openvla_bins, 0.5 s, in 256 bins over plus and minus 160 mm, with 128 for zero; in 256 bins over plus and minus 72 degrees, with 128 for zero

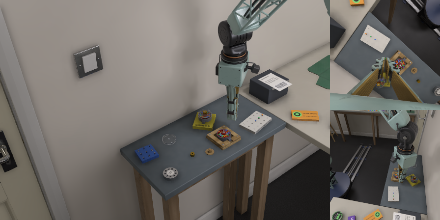R 252 14 1486, 8 79 61, -36 59 -72, 3. Camera 990, -7 -80 -60

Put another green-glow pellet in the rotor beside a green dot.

87 154 115 128 131 131 0
